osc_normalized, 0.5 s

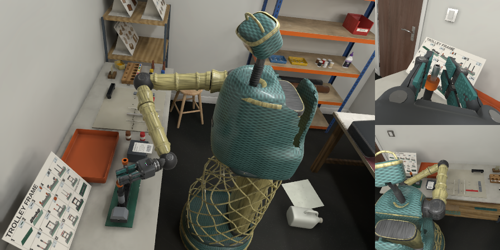R 611 322 262, 86 50 0, 50 -86 0, 28. Base. Camera 399 1040 1223, -5 -75 -65, -99 -2 10

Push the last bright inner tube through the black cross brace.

[-0.163, -0.096, -0.002, 0.000, 0.000, 0.000, 0.17, 0.000, 0.000, 0.000]
